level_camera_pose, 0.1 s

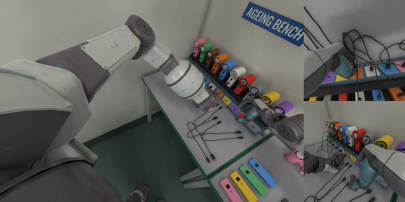R 452 607 348, -42 86 27, 54 0 84, 32, tips 24 22 136, 24 94 138, 9 55 93. L 413 693 519, 69 15 71, -1 -97 22, 0, tips 22 -48 153, 25 -71 155, 9 -55 78. Base. Camera 743, 0 82 57, 100 0 0
R613652337458586527554500584032t500500500i500500500m500500500 L603673380569515571499403522000t500500500i500500500m500500500 B500500500

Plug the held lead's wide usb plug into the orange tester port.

L603673380569516571499403523000t501485495i502515494
